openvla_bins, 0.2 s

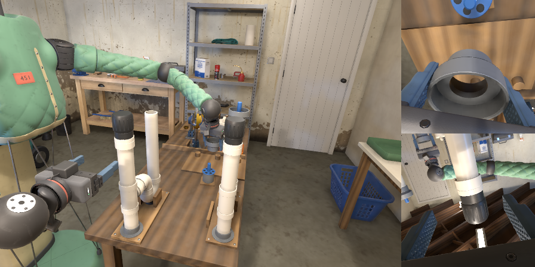R -258 75 575, 21 -33 92, -98 -13 18, 86. L 65 61 1150, 9 82 57, -85 -23 47, 74. Base. Camera 655, 5 -92 -38

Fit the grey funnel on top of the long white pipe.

128 128 128 128 128 128 199 110 104 102 128 125 127 149 128 128 128
